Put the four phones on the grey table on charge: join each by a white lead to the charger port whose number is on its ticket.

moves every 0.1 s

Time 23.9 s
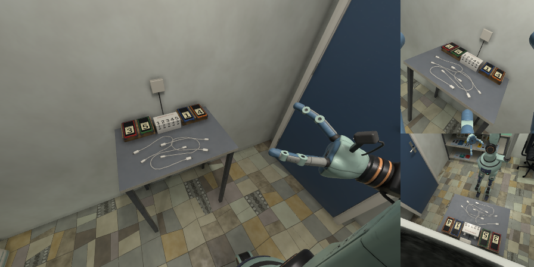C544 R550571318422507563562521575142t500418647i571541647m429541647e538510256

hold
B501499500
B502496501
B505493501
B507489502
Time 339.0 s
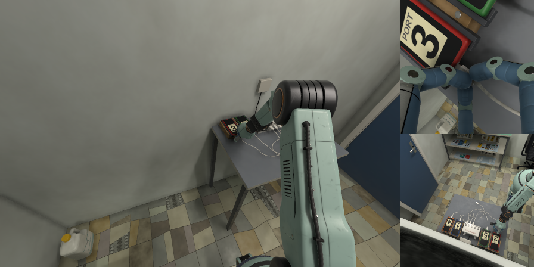C544 R557666414484586548525550417004t500497629i513504632m487504632e554551325

R500502500506500502500
R500503500509495503500
R502504500511493504500
R502503501510493504500
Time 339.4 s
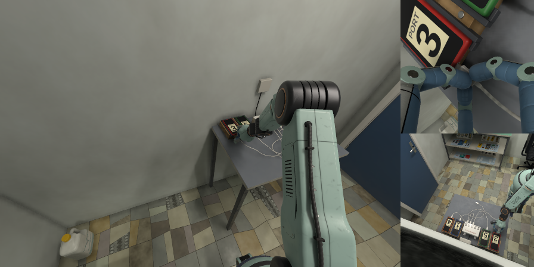C544 R557667415478579557526561425004t500497629i513504632m487504632e556551325

R501501501507496502500t500496501i494500496m506500496
R500500502503498501500t500489503i500503499m500503499
Rt500485503i504506500m496505500
R499500502t500487502i505506500m495505500
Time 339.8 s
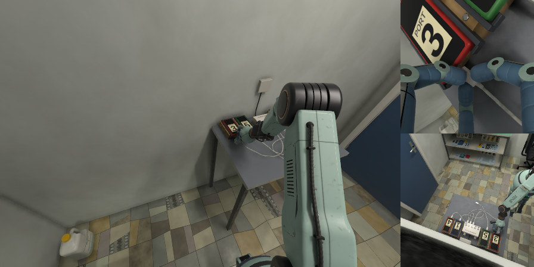C544 R557667415474575561528566430012t500487632i513506632m487506632e558553326

Rm495504501
R500499500m498502500
R500498499502501501500i501500500
R500497497503502501500
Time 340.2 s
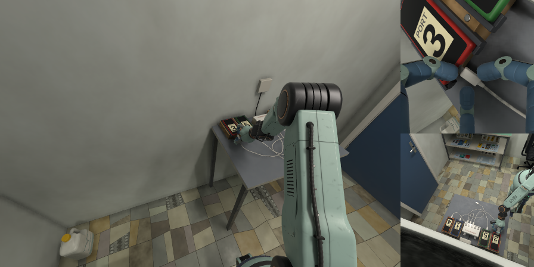C544 R557667415474574562527567431024t500480632i518510632m482510632e558552326

R502498492505503502500
R503499488506504502500
R503500488506504502500
R503499491505503502500
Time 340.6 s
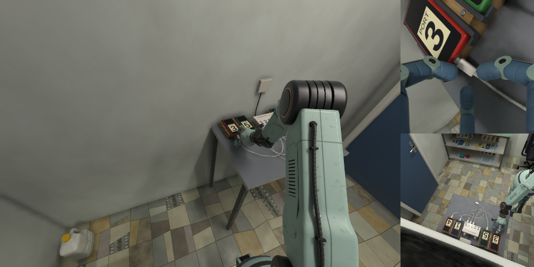C544 R558666411476568569521573435024t500480632i518510632m483510632e559550324

hold
R501500499
hold
hold
R498501504506501502500
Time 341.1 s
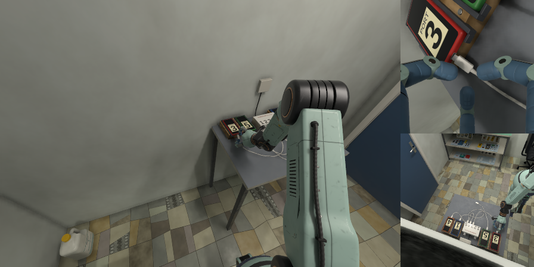C544 R558666410476566571520575437024t500480632i518510632m483510632e559550324

R496503509511501503500
R496506510513501504500
R496506509513501504500
R498507506512502504500
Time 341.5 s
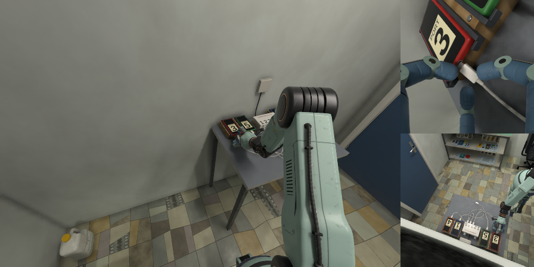C544 R557667414474551582515586451024t500480632i518510632m483510632e560557328

R499507503510501503500
R499505501506501502500
hold
R500500500501500500500
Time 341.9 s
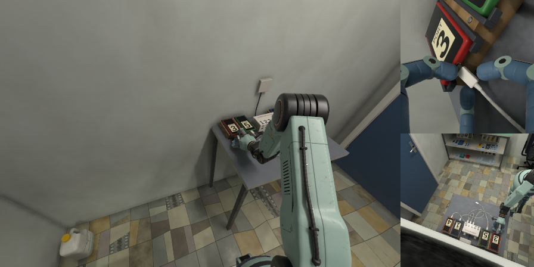C544 R556669416474543587512590459024t500480632i518510632m483510632e560562331

Rt500505500i496498500m504498500
hold
Rt500505500
Rt500504500i496498500m504498500
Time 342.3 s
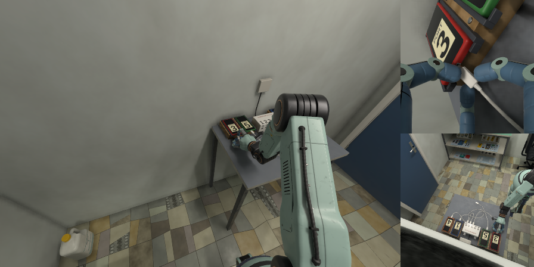C544 R557669416474542587512591459016t500485632i515508632m486508632e561563331

Rt500504500i496498500m504498500
Rt500499500i496498500m504497500
Rt500500499i498499498m502498498
Rt500503497i494497495m506496495
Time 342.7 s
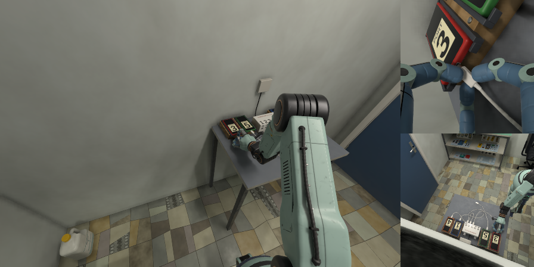C544 R557669415474542587512591459013t500486632i513507633m487507633e561562331

Rt500507495i491495492m510495491
Ri490495493
R500500501499500500500t500504498
R499499501493499498500t500502500m509496494
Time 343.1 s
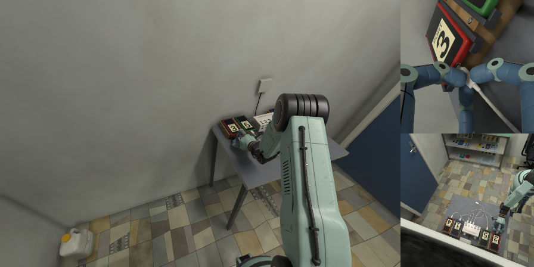C544 R557669416474543587512590459008t500491628i512505631m488506631e561562331

R499497500487499496500t500501501i490497494
R500496500485499495500
R500497501485499495500m510496494
R499497501484499495500i490497493
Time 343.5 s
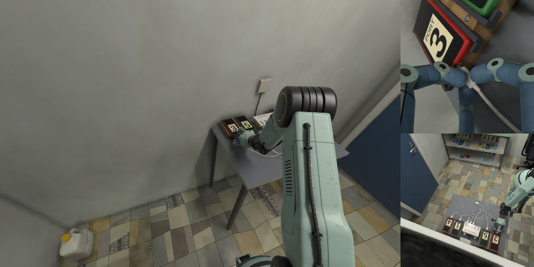C544 R557668415476561576518579442008t500491629i512505631m488505631e559555327

R499497501484499495500
R499497501487499495500m510497493
R500498501490499496500i489497493
R500498502492499497500t500500501
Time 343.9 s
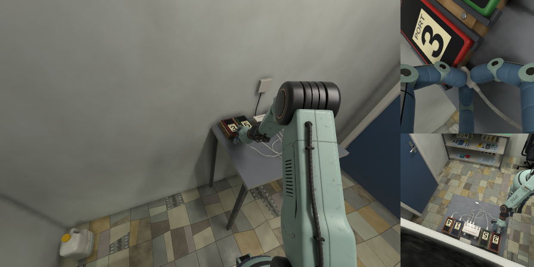C544 R557667415479575562523566428008t500491629i512506631m488505632e556551325

R501499502493500497500
R500499501496500498500
R500500501m511497492
hold
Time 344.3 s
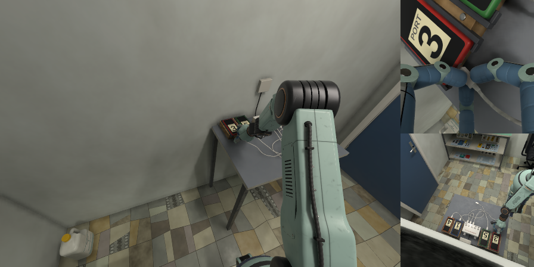C544 R557667415481580557525560424008t500491629i512506631m488506631e556551325

Rt500500501
Ri489498492
hold
R499501501i488498492
R499501502
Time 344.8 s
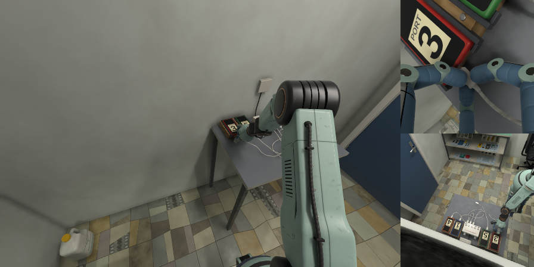C544 R557667415481580557525560424008t500491629i512506631m488506631e556551325

Rt500499502
R499500502
R499500503
R499501503
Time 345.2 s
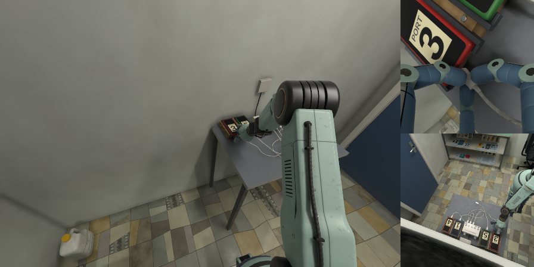C544 R557667416481580557525560424008t500490630i511506631m488507631e556551325

Rm511497493
hold
hold
R498501503t500504498i484495488m516494488
Rt500505497i483494486m518493486
